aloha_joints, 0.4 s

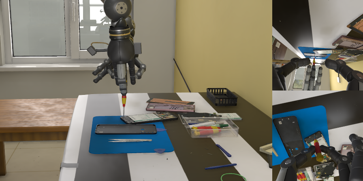R joints 78 1 -104 109 -76 -22 111, 338 76 799, 7 9 -99, 8 99 9, 5, tips 0 -12 144, 23 78 145, 0 11 146, -23 78 145. L joints 76 81 -119 111 -30 24 -63, 348 270 788, 0 -71 -71, 100 0 0, 29, tips 0 24 129, 23 -102 129, 0 -23 131, -23 -103 129. Torso joints 727. Base. Camera 322 -1054 1051, 4 97 -22, 100 -4 0
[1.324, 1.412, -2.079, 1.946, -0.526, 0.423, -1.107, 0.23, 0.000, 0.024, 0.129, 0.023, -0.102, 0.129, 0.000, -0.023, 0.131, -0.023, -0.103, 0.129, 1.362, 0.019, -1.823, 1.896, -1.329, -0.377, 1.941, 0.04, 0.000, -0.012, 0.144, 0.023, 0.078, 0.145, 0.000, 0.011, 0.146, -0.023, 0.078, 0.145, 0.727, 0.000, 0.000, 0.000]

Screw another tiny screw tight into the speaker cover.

[1.325, 1.412, -2.079, 1.948, -0.526, 0.421, -1.106, 0.23, 0.000, 0.024, 0.129, 0.023, -0.102, 0.130, 0.000, -0.023, 0.131, -0.023, -0.103, 0.129, 1.441, 0.000, -1.886, 1.920, -1.257, -0.328, 2.003, 0.00, 0.000, 0.006, 0.136, 0.023, 0.078, 0.145, 0.000, -0.018, 0.130, -0.023, 0.078, 0.145, 0.727, 0.000, 0.000, 0.000]
